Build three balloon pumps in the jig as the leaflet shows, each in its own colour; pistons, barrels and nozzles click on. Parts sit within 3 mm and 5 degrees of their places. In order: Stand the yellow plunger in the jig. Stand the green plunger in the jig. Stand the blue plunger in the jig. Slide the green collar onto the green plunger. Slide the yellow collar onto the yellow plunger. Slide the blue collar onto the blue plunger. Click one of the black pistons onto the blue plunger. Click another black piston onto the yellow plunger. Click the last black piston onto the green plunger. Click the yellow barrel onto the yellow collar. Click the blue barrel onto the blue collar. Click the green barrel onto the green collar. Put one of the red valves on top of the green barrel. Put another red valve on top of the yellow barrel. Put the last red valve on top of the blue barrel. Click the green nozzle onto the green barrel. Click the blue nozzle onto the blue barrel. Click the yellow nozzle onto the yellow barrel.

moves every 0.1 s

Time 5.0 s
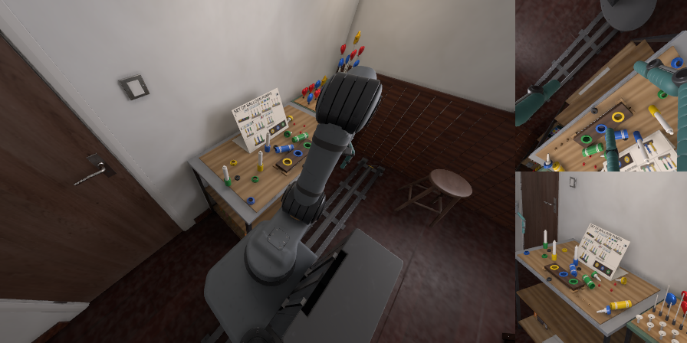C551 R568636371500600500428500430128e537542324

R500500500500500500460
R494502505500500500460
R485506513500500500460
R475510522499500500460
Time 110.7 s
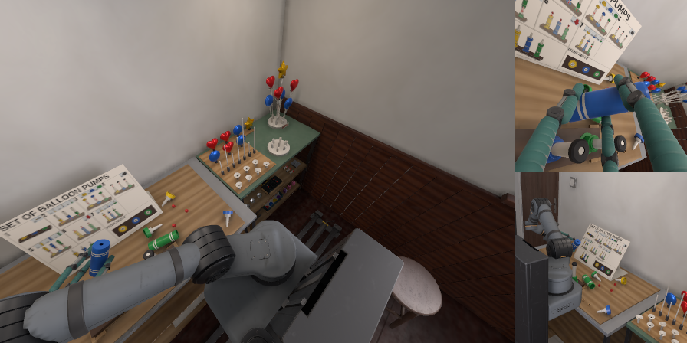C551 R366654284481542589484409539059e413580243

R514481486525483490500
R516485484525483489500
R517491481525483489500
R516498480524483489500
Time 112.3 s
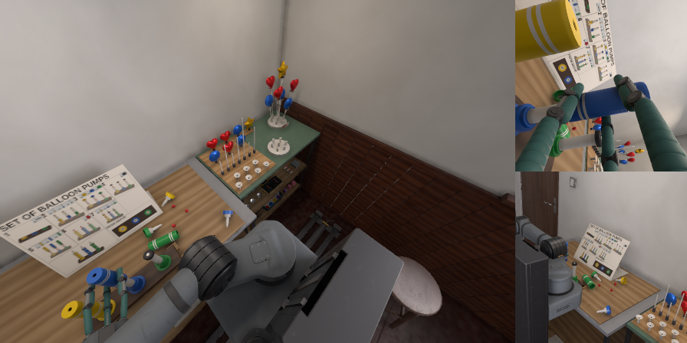C551 R376664271451499587455414474059e421605217

R499540499
R499536500
R500528500
R500520500
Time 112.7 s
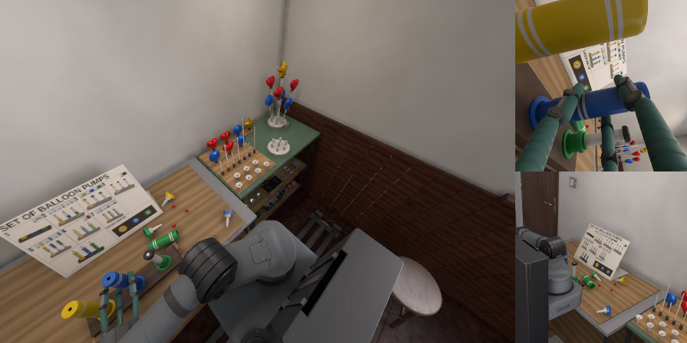C551 R376679271451499587456414474059e421620216

R500515500
R499516500
R498515500
hold
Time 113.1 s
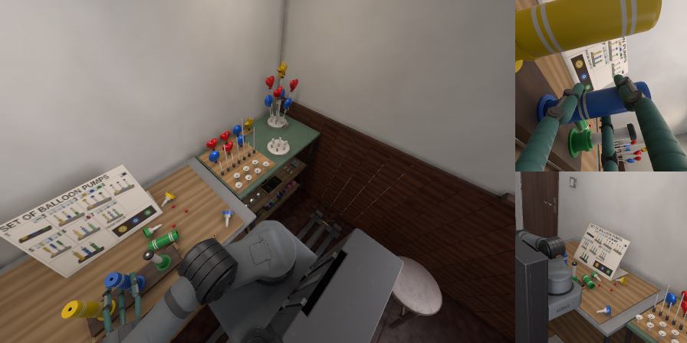C551 R375681271451498587457414473059e420625217

R498506500
R498501500
R499497500
R499494500
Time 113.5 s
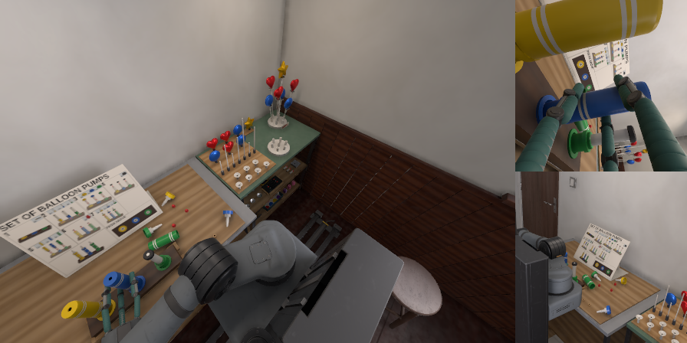C551 R376680271450500587455414474059e421622216

R500494500
hold
hold
hold
R501505500
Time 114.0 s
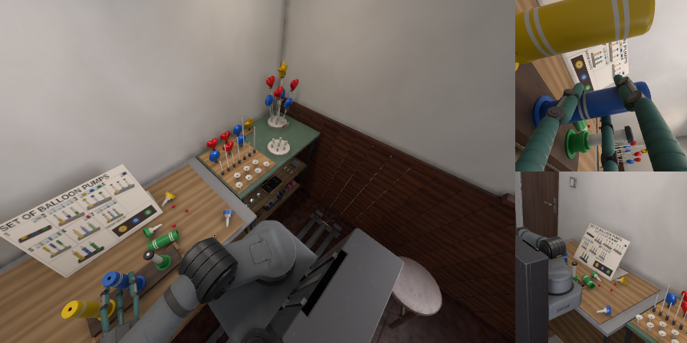C551 R376679271450500587455414474059e421621216

R501510500
R500512500
R499514500
R498515500
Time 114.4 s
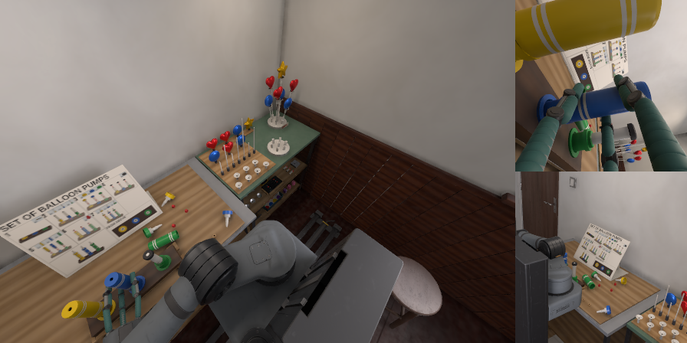C551 R375681271451498587457414473059e420625217

R497513500
R498506500
R498500500
R498495500
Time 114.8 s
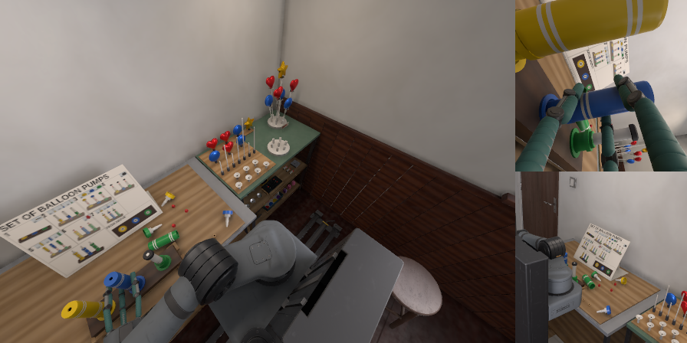C551 R376682271450499587455414474059e421624216

R499491500
R501493500
hold
hold
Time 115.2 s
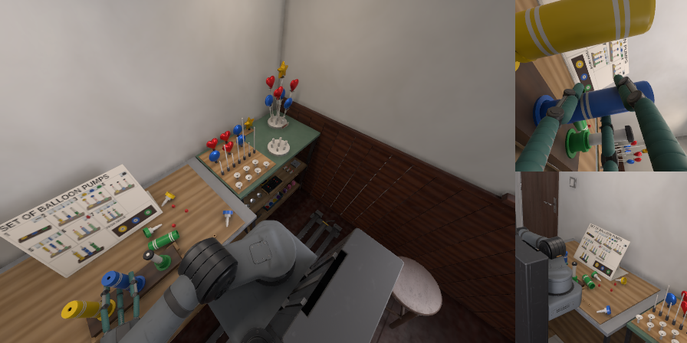C551 R376679271450500587455414474059e421621216

hold
hold
R500504500
R500508500500500500523
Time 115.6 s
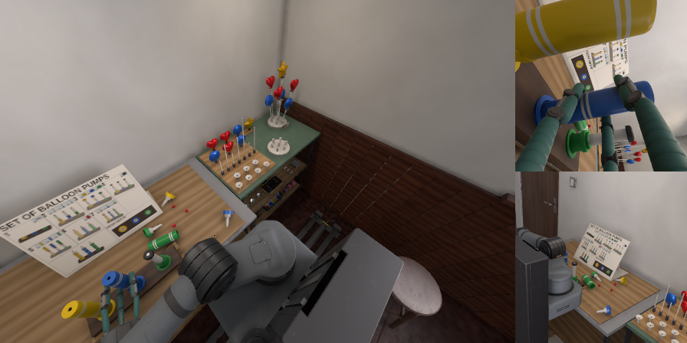C551 R376680271450500587455414474059e421622216

R500506500
hold
hold
hold
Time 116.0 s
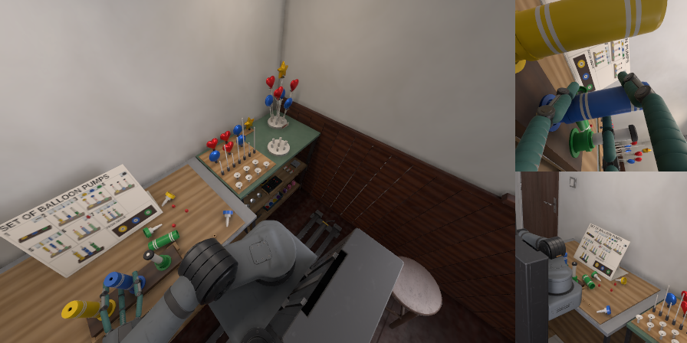C551 R376681271450500587455414474079e421623216

hold
R501499498
R506493490
R512485481499500500506
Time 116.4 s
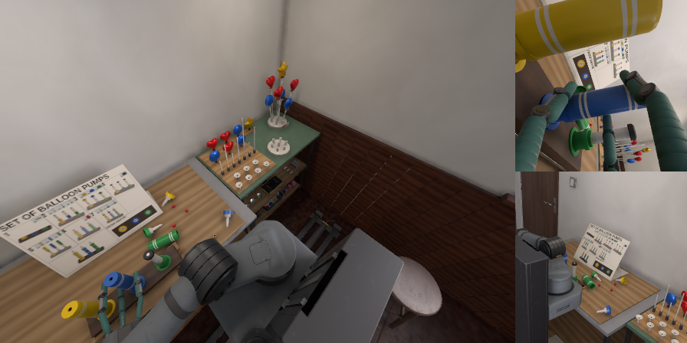C551 R377680269450500587455414474082e422622215

R520480479495502503500
R528479483491505506500
R533484497484509509500
R534489512479513512500
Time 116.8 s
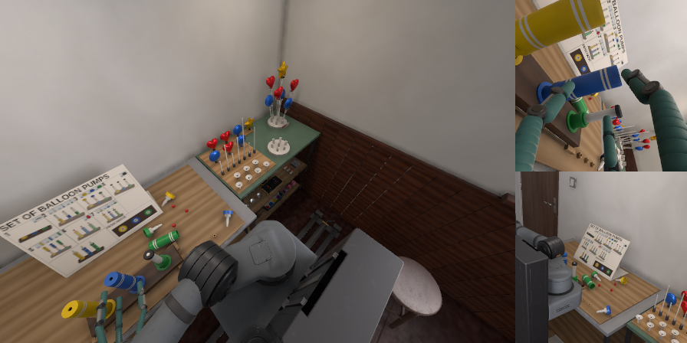C551 R388672263456509589461408490088e429608209

R531493523476516514500
R526497528476517515500e499456532
R521499531476518515500
R516501534475518514500
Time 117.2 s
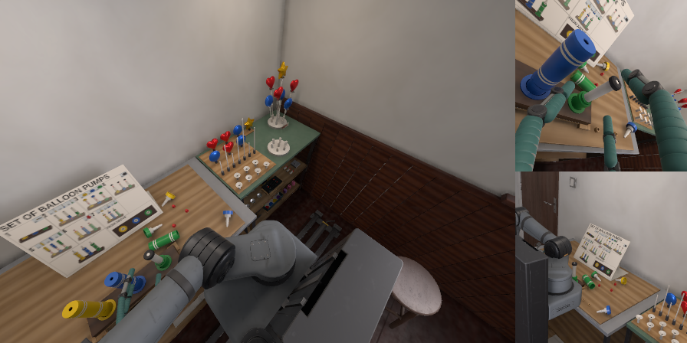C551 R400670274472534590485406530088e430588221

R512503533475518514500
R508505530476518514500
R502508525476518513500
R498510520477519512500
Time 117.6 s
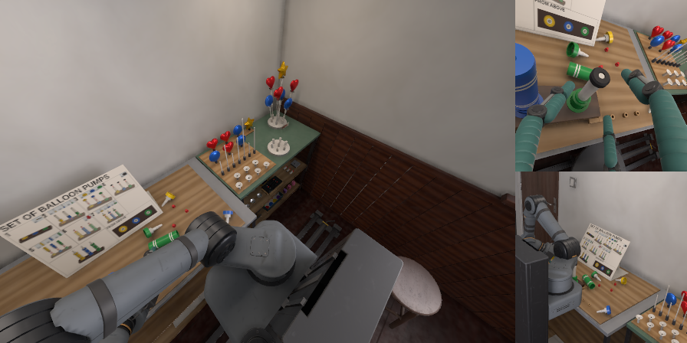C551 R403673286484561578516424563088e428572244

R494511516477520512500
R492511512478520512500
R491509509478521511500
R492508507479523509500
